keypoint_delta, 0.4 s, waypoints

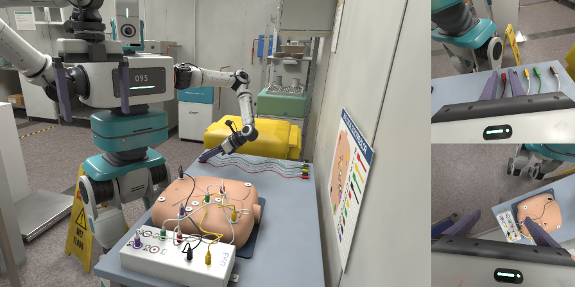R -282 165 663, 0 100 0, 74 0 68, 128. L -41 506 1212, -78 57 25, 30 0 95, 30. Base. Camera 538, 1 34 94, 100 -3 0

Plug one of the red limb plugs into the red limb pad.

R500500500 L501516500499500499500500499 B500500500
